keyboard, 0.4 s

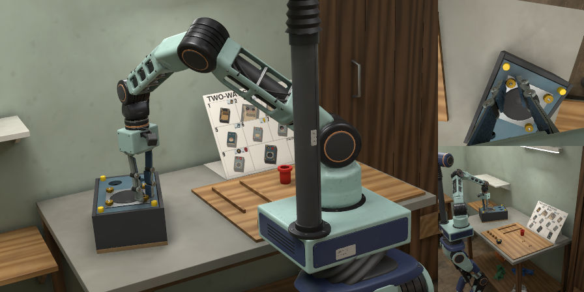R -248 654 1660, -1 100 0, -67 -1 -74, 26. Base. Camera 796, -2 31 95, 100 7 0

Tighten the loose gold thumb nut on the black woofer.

> r2 q12 z9
